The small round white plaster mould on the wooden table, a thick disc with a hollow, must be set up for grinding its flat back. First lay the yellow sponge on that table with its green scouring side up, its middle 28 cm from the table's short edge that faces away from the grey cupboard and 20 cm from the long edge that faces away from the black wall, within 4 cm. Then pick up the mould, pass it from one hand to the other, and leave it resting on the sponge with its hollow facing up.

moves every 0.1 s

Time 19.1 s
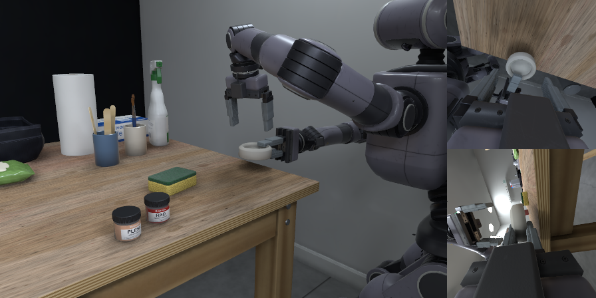C514 R526556487424501435500600501023e623559569 L518539481513598517421500561094e536501406

R494486495e494494495
R496492496e496497496
Re498499498
hold
hold
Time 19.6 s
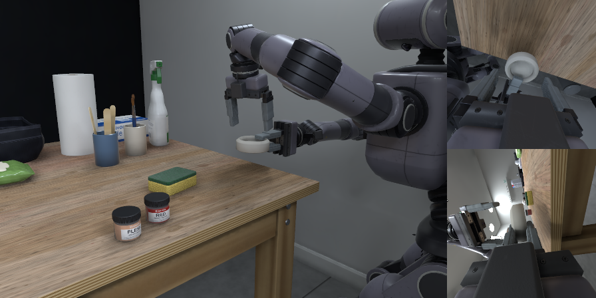C514 R524552485424501435500600500023e622556567 L518539481513598517421500561094e536501406

L501507502
L503515503
L503519503
L503518503
L503517503
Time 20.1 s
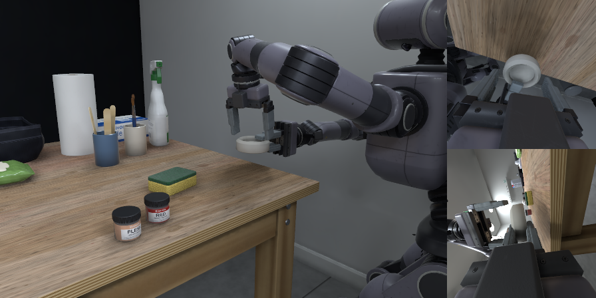C514 R524553485424501435500600500023e622557567 L519546482513598517420500561094e535504406

L502516503
L502514503
L502512502
L502508501
hold
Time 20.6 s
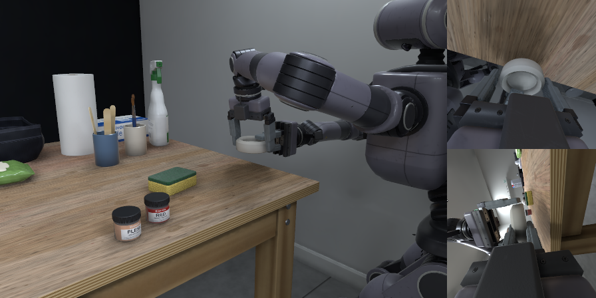C514 R524553485424501435500600500023e622557567 L520553484513598517420500561094e535506406

L500500500
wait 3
L500500500500500500460
L500500500500500500460
L500500500500500500460
hold
hold
L501500500500500500490
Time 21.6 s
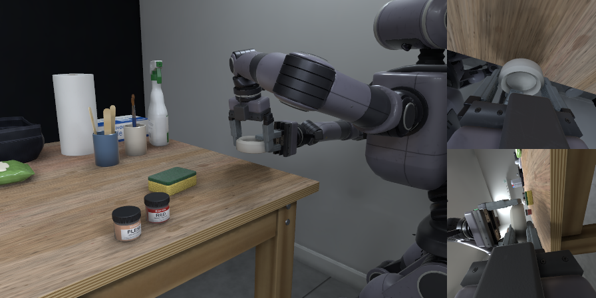C514 R525553485424500435500600500023e622557567 L520553484512598517420500560087e535506406

L501500500500500500490
L501500500500501500490
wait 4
R499500500500500500529
hold
hold
hold
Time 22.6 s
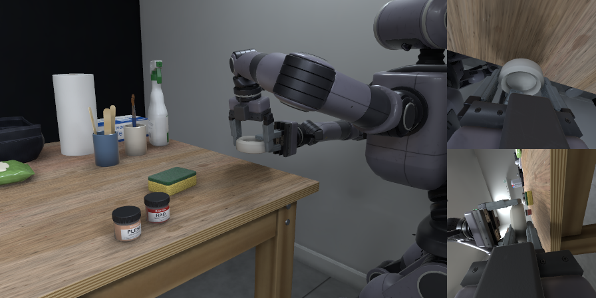C514 R524553485424501435500600501023e622557567 L520553484512598517420499561087e534506405

hold
hold
hold
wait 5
R504500503
R511500509
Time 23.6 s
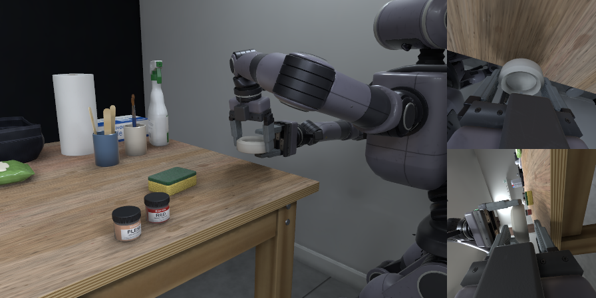C514 R525553486424500435500600500052e622557568 L521553484513598517421500561087e534506406

R519500516 L495499496
R526500521 L488499490
R530500524 L478499482
R530500524 L470498475
R526500521 L462497469
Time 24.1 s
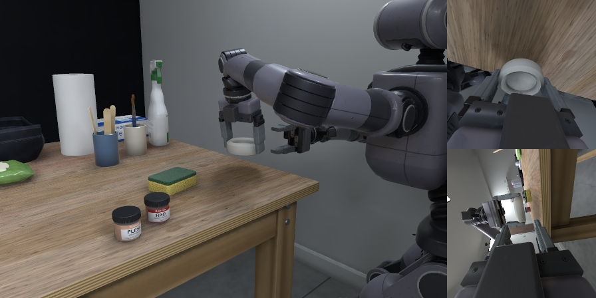C514 R538553497424500435500600500052e634562580 L512553476513598517421500561087e534515403

R519500516 L459498466
R511500510 L457498464
R505499504 L457498464
L457497463
L458497464e501475502
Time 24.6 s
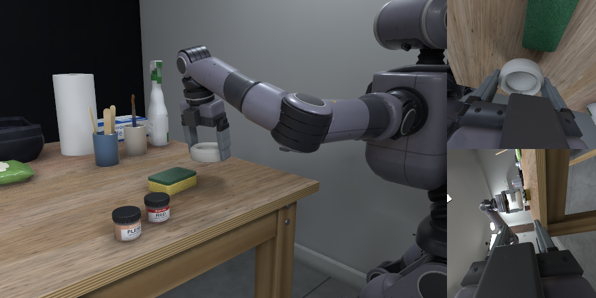C514 R544553502424500435500600500052e639562585 L490552458513598517421500561087e534521402

L461498467e499472506
L468500473
L476502480
R500500500 L483506486
L488510491
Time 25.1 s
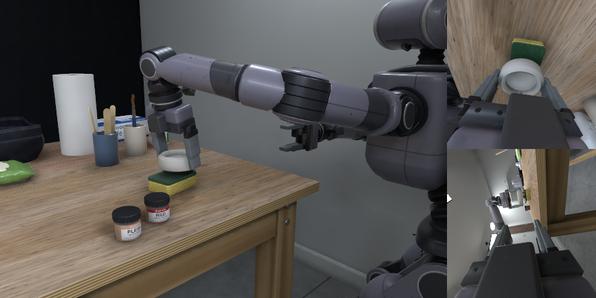C514 R544553502424500435500600500052e639562585 L475553444512598517421499561087e533512405

L492512493
L495509496
L498504498
hold
hold
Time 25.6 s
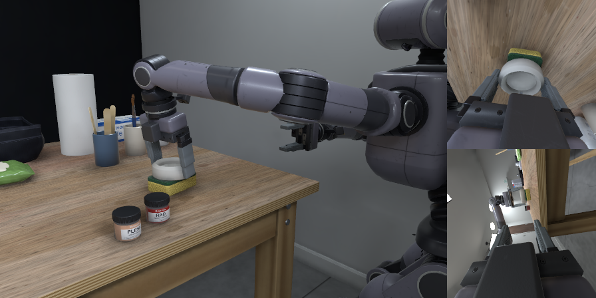C514 R544553502424500435500600500052e639562585 L473557443512598517421499561087e533512406

L499502500500500499510
hold
hold
hold
hold
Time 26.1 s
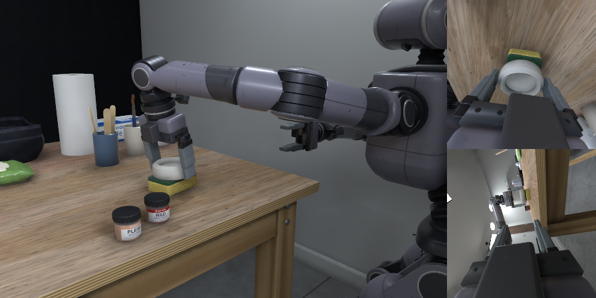C514 R543553502424500435500600500052e639562585 L473557443513598517421500561094e532512406

hold
hold
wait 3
L500495499
L499487498
L497476496
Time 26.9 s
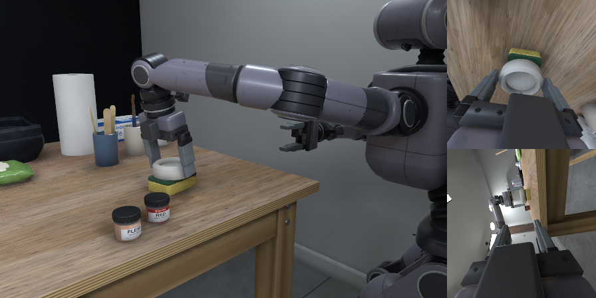C514 R543553502424500435500600500052e639562585 L473555442513598517421500561094e532511407

L496466494
L495462493
L495462494499499500500
L495468495
L497476496500500500500
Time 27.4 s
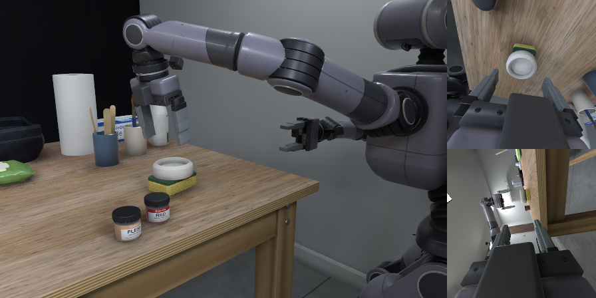C514 R544553502424500435500600500052e639562585 L470537439513598517420500561094e532500414

L498485497
hold
hold
hold
hold
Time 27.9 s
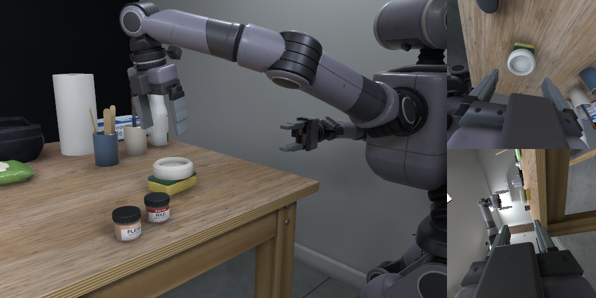C514 R544553502424500435500600500052e639562585 L470533438513598517421500561094e531498416

hold
hold
hold
hold
hold
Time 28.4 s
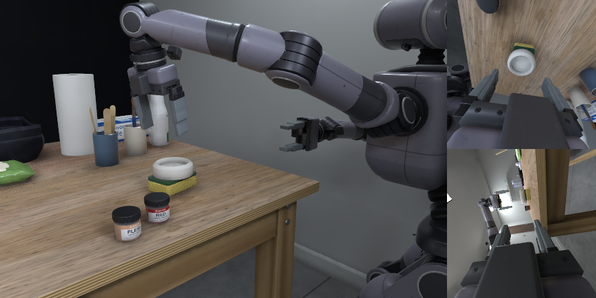C514 R544553502424500435500600500052e639562585 L470533438513598517421500561094e531498416

hold
hold
hold
hold
hold
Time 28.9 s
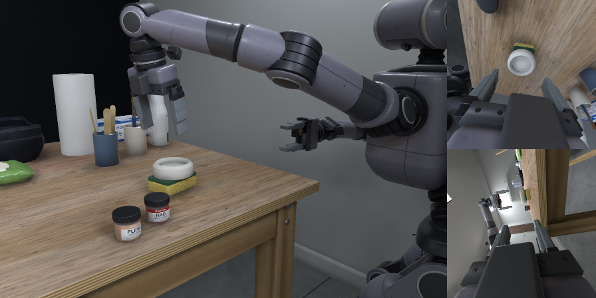C514 R544553502424500435500600500052e639562585 L470533438513598517421500561094e531498416

done
